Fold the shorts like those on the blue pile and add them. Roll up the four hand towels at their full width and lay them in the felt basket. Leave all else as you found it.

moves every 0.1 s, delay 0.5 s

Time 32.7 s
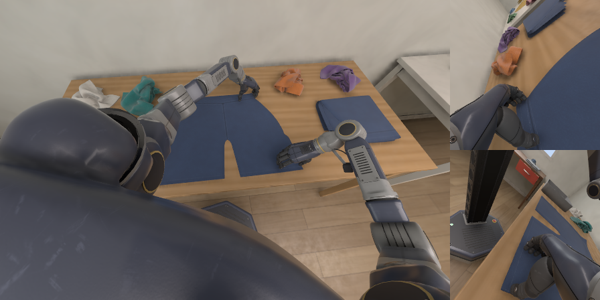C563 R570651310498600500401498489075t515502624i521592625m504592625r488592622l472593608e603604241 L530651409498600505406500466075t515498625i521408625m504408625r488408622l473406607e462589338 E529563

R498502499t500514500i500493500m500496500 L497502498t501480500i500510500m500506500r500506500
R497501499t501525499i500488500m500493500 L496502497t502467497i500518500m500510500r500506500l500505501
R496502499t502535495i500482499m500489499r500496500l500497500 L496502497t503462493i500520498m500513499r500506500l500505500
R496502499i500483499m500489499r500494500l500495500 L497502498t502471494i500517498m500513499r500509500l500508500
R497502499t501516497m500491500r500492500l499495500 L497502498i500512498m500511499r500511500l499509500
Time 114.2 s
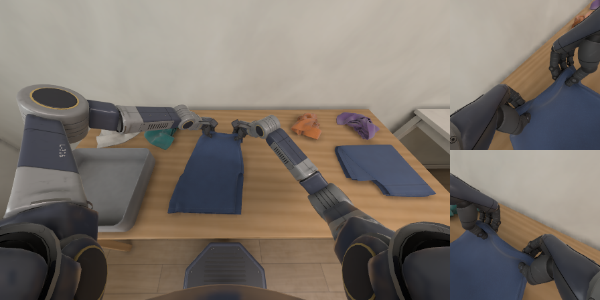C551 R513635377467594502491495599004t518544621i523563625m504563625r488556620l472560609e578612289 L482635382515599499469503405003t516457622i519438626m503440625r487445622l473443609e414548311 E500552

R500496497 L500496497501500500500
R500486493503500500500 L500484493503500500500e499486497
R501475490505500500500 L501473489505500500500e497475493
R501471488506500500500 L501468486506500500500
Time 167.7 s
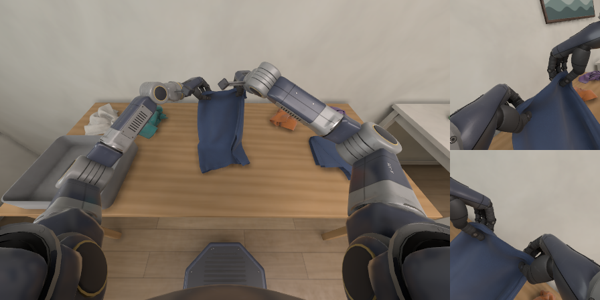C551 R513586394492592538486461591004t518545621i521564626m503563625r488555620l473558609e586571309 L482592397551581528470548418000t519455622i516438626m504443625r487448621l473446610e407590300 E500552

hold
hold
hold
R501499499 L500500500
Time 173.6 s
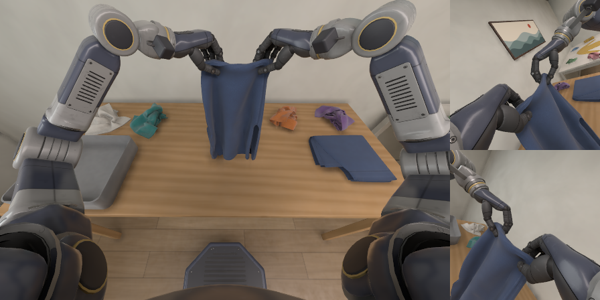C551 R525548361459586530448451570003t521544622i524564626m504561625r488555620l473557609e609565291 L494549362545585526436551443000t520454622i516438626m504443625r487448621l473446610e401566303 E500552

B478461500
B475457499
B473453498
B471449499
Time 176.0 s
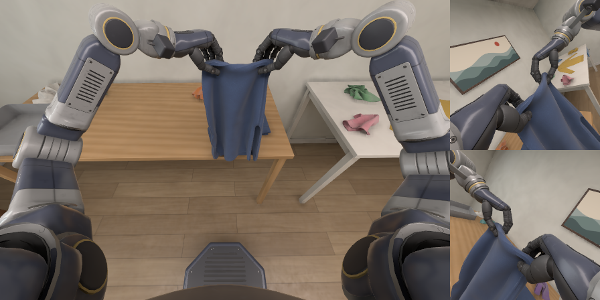C551 R525547362459586530448451569003t521544622i524564626m504561625r488555620l473557609e609565292 L493548363544586526435551443000t520454622i516438626m504443625r487448621l473446610e400566304 E500552

B489481499
B492486500
B496492500
hold
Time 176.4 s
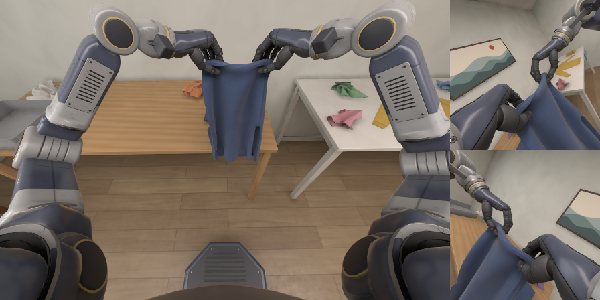C551 R525547362459586530448450569003t521544622i524564626m504561625r488555620l473557609e608565292 L493548363544586526435551443000t520454622i516438626m504443625r487448621l473446610e400566304 E500552

hold
hold
hold
hold
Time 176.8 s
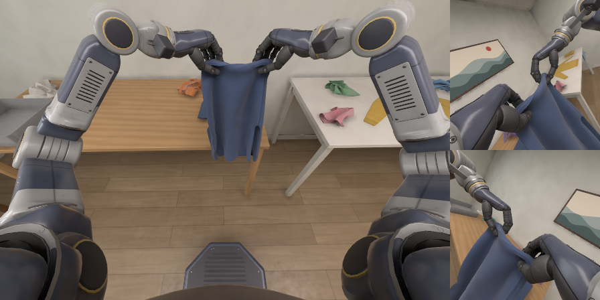C551 R525547362459586530448450569003t521544622i524564626m504561625r488555620l473557609e608565292 L493548363544586526435551443000t520454622i516438626m504443625r487448621l473446610e400566304 E500552

hold
hold
hold
hold
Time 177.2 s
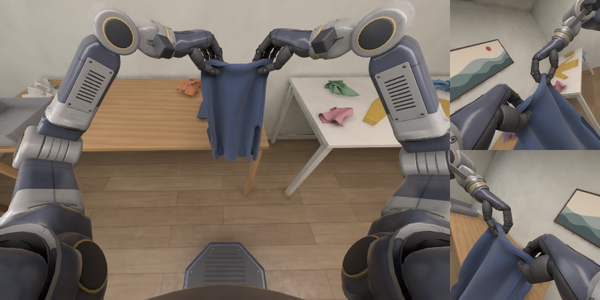C551 R525548362459586530448451570003t521544622i524564626m504561625r488555620l473557609e609565291 L493549363544586526435551443000t520454622i516438626m504443625r487448621l473446610e401566303 E500552

hold
hold
hold
hold
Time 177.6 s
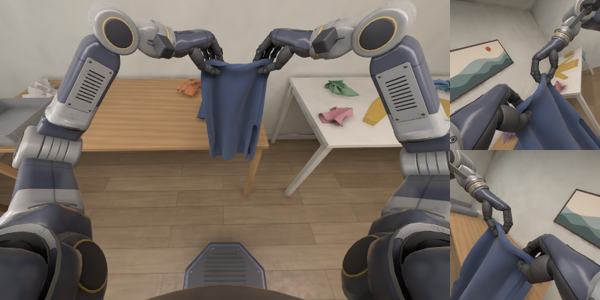C551 R525547362459586530448451569003t521544622i524564626m504561625r488555620l473557609e609565292 L493548362544586526435551443000t520454622i516438626m504443625r487448621l473446610e400566304 E500552

hold
hold
hold
hold
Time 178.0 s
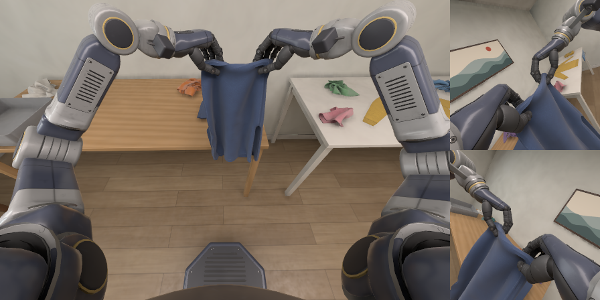C551 R525547362459586530448451570003t521544622i524564626m504561625r488555620l473557609e609565291 L493548362544586526435551443000t520454622i516438626m504443625r487448621l473446610e401566303 E500552

hold
hold
hold
hold
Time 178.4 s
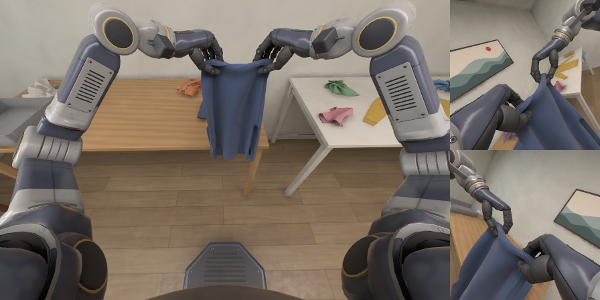C551 R525547362459586530448451570003t521544622i524564626m504561625r488555620l473557609e609565292 L493548362544586526435551443000t520454622i516438626m504443625r487448621l473446610e400566303 E500552

hold
hold
hold
hold
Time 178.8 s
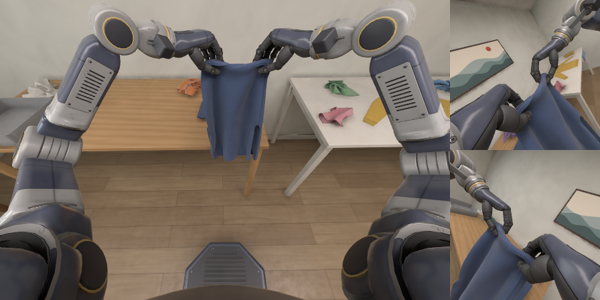C551 R525547362459586530448451569003t521544622i524564626m504561625r488555620l473557609e609565291 L493548362544586526435551443000t520454622i516438626m504443625r487448621l473446610e400566303 E500552

hold
hold
hold
hold
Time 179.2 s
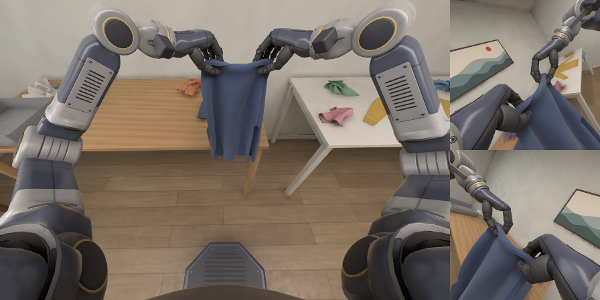C551 R525547362459586530448451570003t521544622i524564626m504561625r488555620l473557609e609565291 L493548362544586526435551443000t520454622i516438626m504443625r487448621l473446610e400566303 E500552

hold
hold
hold
hold
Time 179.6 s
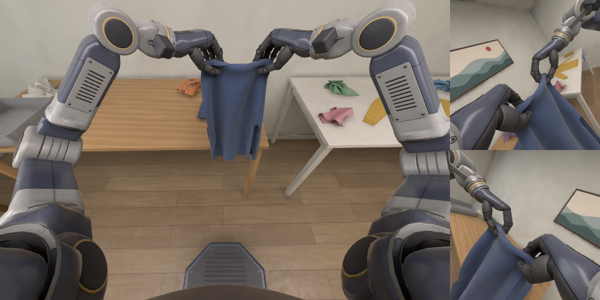C551 R525547362459586530448451570003t521544622i524564626m504561625r488555620l473557609e609565292 L493548362544586526435551443000t520454622i516438626m504443625r487448621l473446610e400566303 E500552

hold
hold
hold
hold
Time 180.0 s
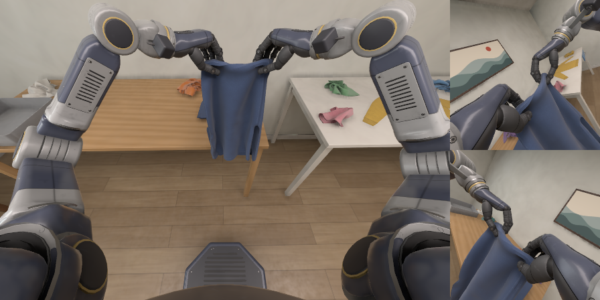C551 R525547362459586530448451570003t521544622i524564626m504561625r488555620l473557609e609565292 L493548362544586526435551443000t520454622i516438626m504443625r487448621l473446610e400566303 E500552

hold
hold
hold
hold
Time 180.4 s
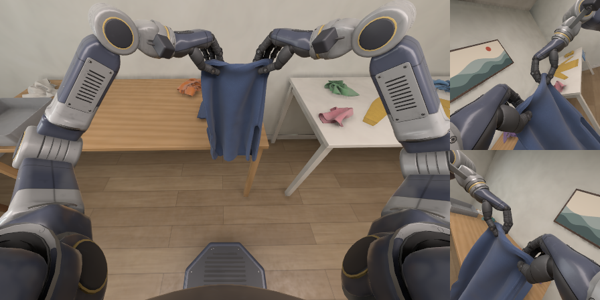C551 R525547362459586530448451570003t521544622i524564626m504561625r488555620l473557609e609565292 L493548362544586526435551443000t520454622i516438626m504443625r487448621l473446610e400566303 E500552

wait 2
R500514498 L500514498
R500528498499501499500 L501529498499500500500
R501534499 L501534498498500500500
R501533499499501499500e502519491 L501534498e498520493
R501534498499502499500e502518490 L501534498499499501500
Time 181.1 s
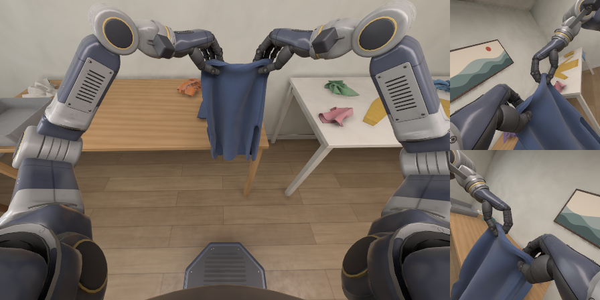C551 R525547362459586530448451570003t521544622i524564626m504561625r488555620l473557609e609565292 L493548362544586526435551443000t520454622i516438626m504443625r487448621l473446610e400566303 E500552

R500533498499502499500e501518491 L501533497498499501500
R500533498499501499500 L500533497
R501533498499501499500 L500533498499500500500
R501534499499501499500 L501534498498500500500
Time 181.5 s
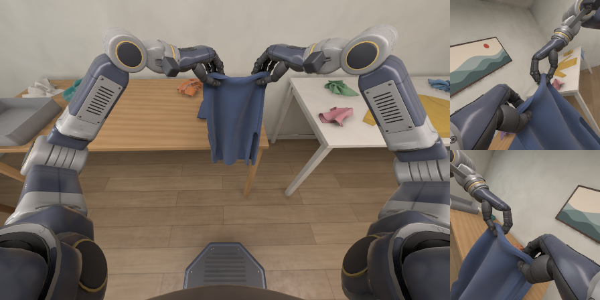C551 R526558362460587530448452571003t521544622i524564626m504561625r488555620l473557609e609572289 L494559362544586525435550442000t520454622i516438626m504443625r487448621l473446610e400573302 E500552

R501533499499501499500 L501534498
R501533498499501499500e497517490 L501533498499500501500e501517490
R500533499499501499500e497515490 L501533498499500501500e501514491
R500533499498502499500 L501533499498500501500
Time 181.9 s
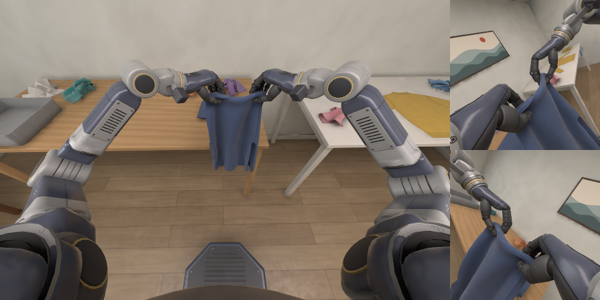C551 R526573361462588529449454573003t521544622i524564626m504561625r488555620l473557609e610581285 L494574362543587523435548441000t520455622i516438626m504443625r487448621l473446610e399582298 E500552

R500533500498502499500 L500533500
R500533501499502499500 L500533501499500501500
R500533502499502499500 L499533502498500501500
R500532501498502499500e494513493 L500532501498500501500e504511493
